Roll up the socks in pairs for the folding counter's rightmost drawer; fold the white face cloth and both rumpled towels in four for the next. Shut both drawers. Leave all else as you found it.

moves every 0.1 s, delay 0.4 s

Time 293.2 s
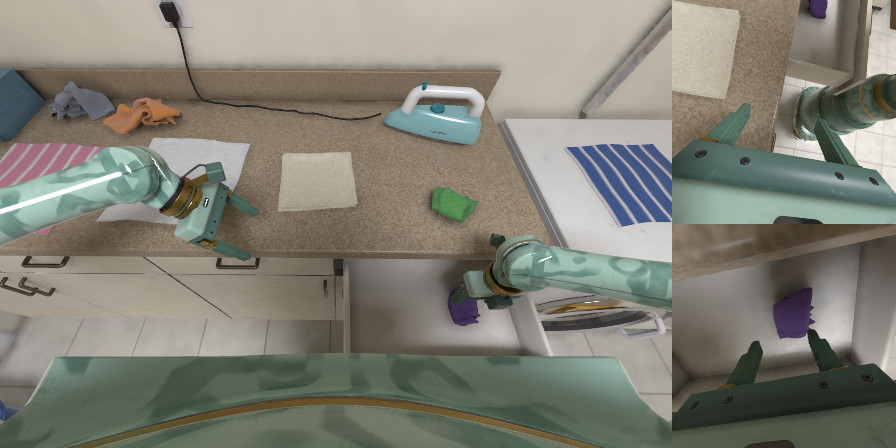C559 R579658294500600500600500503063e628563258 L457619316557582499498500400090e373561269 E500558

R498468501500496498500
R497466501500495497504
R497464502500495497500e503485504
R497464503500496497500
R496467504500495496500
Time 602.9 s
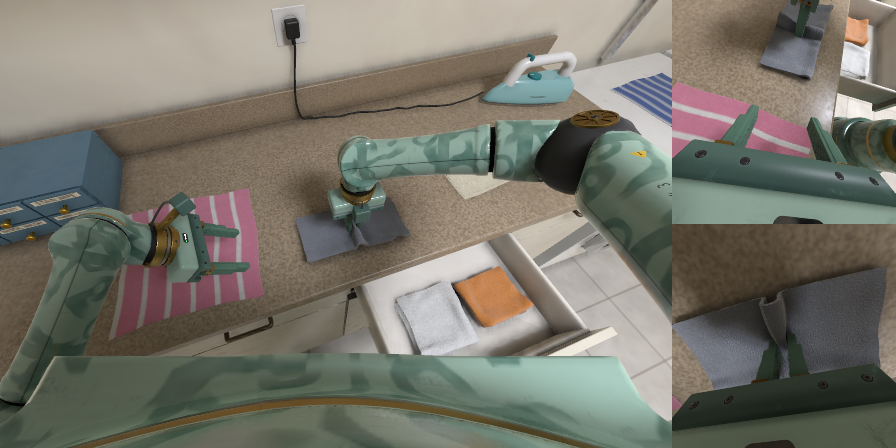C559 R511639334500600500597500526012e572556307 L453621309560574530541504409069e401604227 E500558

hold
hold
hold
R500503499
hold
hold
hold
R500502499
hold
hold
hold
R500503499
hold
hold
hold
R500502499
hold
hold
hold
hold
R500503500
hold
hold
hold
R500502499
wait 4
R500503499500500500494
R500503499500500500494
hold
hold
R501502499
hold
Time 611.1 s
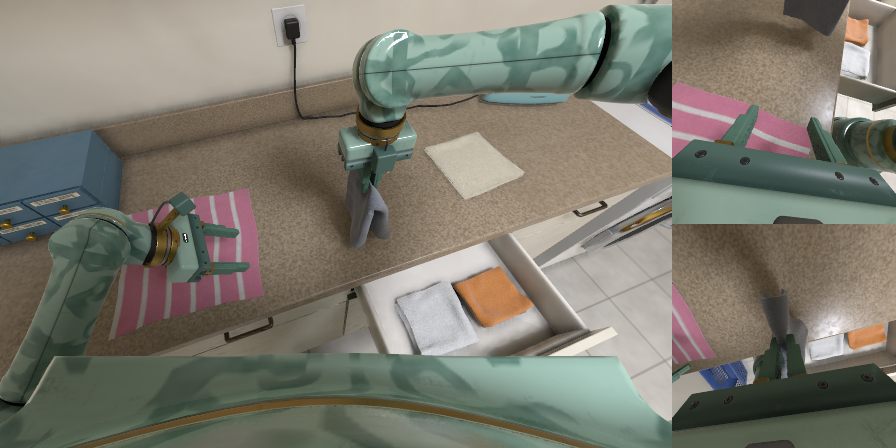C559 R516600331500600500597500526008e584530307 L453621309560574530541504409069e401604227 E500558

R534500496499499501500
R535500495
R535500495500499501500
R535500495500499501500
R534500495499500501500
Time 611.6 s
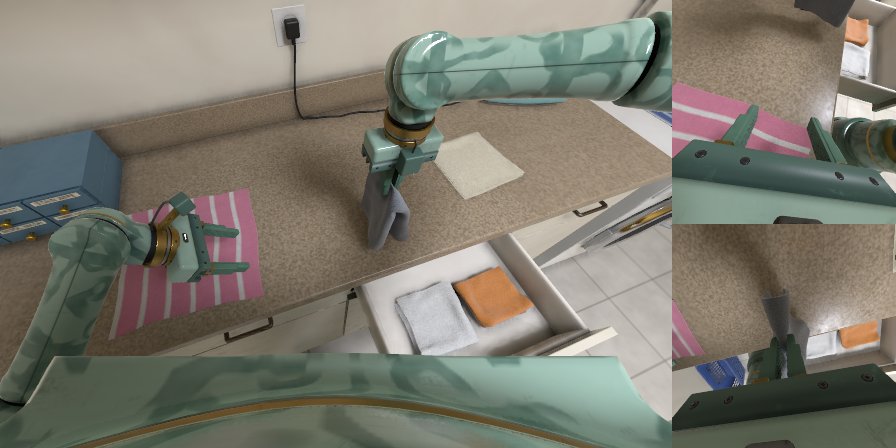C559 R529600330498600500596502526008e597531301 L453621309560574530541504409069e401604227 E500558

R534500496499500501500
R535500496499499501500
R535500495499499501500
R533500492499499501500
R530501488499499501500
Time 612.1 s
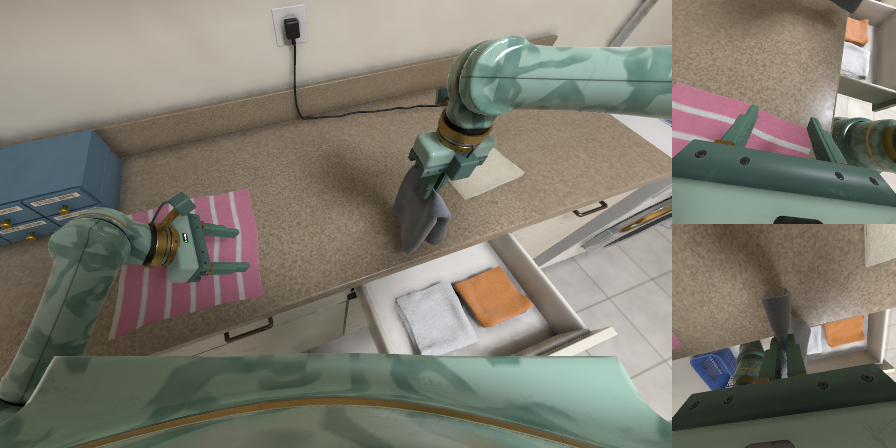C559 R547600327496600499596505527008e612532291 L453621309560574530541504409069e401604227 E500558

R528501484499499502500
R526501479499499502500
R524501475499499502500
R522501473499499502500
R521501473499499503500
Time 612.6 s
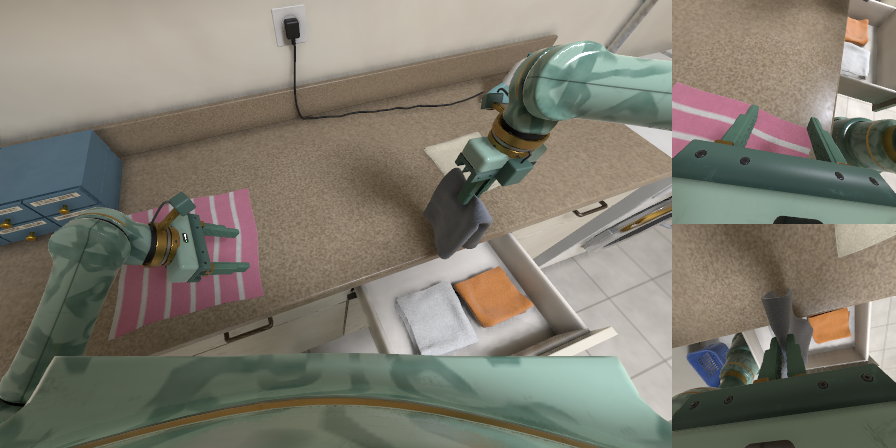C559 R564600323493600497595507529008e624534277 L453621309560574530541504409069e401604227 E500558

R521502473499499503500
R520503473499499502500
R515505474499499502500
R509508476498499503500
R499513480498499503500
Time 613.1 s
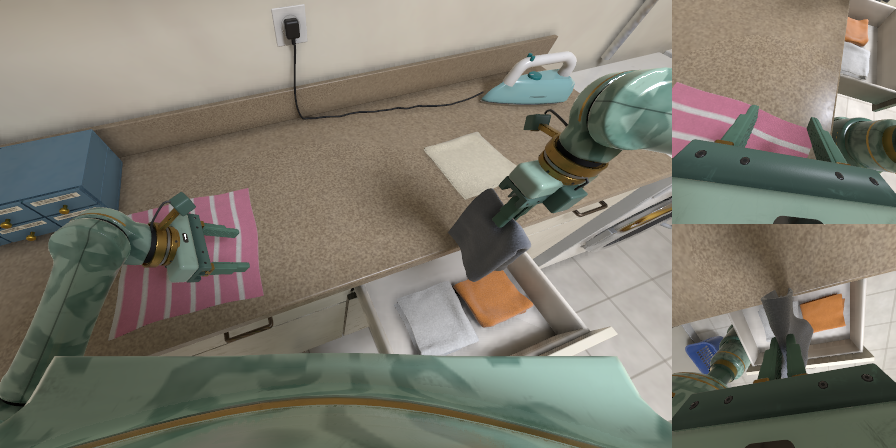C559 R576601309488599496595512530008e634536259 L453621309560574530541504409069e401604227 E500558

R489518483498499503500
R482522485498500504500
R478523486499500504500
R476523487499500504500
R475523488499500504500
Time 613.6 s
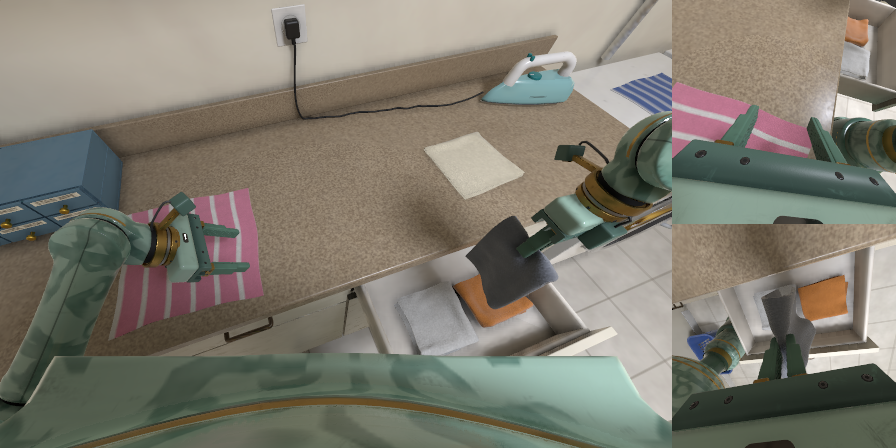C559 R580606297484599494593517532008e636538248 L453621309560574530541504409069e400604227 E500558

R475522489499500503500
R474521489499500503500
R474521489499500503500
R473521490499500503500e492511521
R473521490499500503500e490512522
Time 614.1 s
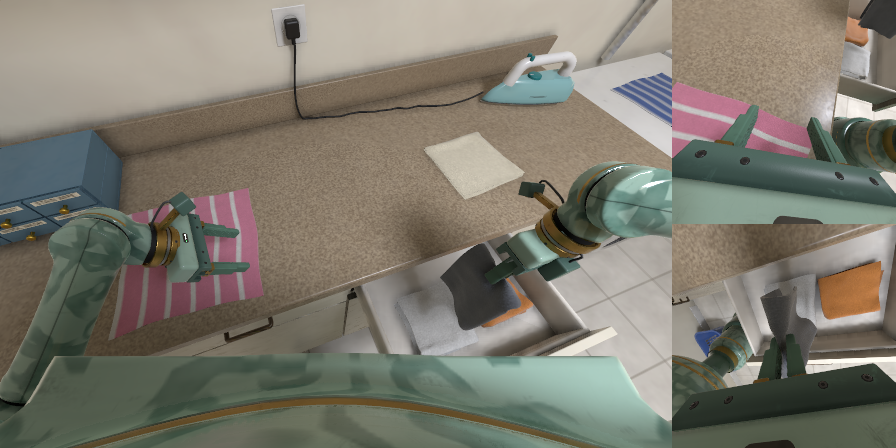C559 R569618291479597492592523531008e635542255 L453621309560574530541504409069e401604227 E500558

R474520490500500503500e489513520
R475519490500500503500e488516517
R477518491499500503500
R482514493499500503500
R488509495
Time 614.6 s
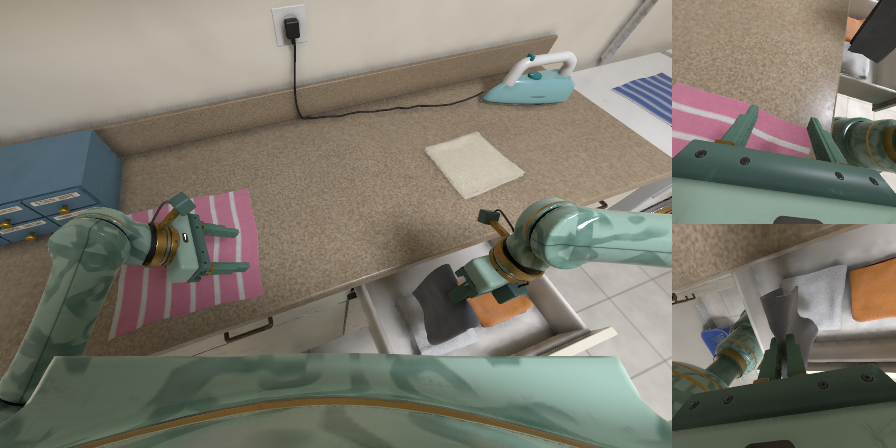C559 R555630285475596490591527531008e629548266 L453621309560574530541504409069e400603227 E500558

R494504497
R498501499500500501500
hold
hold
hold
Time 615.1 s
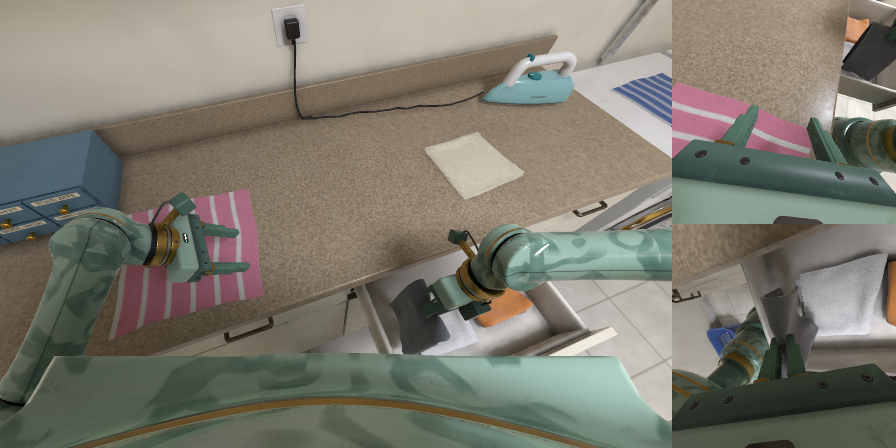C559 R545638282472595490590530530008e625555272 L453621309560574530541504409069e401604227 E500558

hold
hold
R499502499500500502500
R498506499499500504500
R496510499498500506500
